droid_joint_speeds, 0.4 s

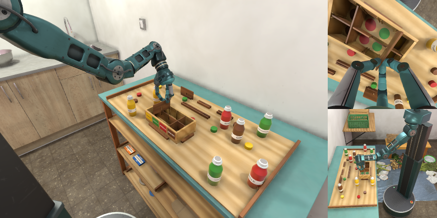R joints 22 42 56 -45 -109 -86, 505 -262 122, -8 -4 -100, 62 78 -8, 0, tips 0 -12 153, 6 3 152, -6 3 152. Torso joints 837. Base. Camera -220 -421 577, 80 19 -57, 20 -98 -4

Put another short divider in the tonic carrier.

[-0.01, -0.09, -0.07, 0.03, 0.15, 0.15, 0.96, 0.000, 0.000, 0.000, 0.000, 0.000, 0.000, 0.000, 0.000, 0.000, 0.000, 0.000, 0.000, 0.000]
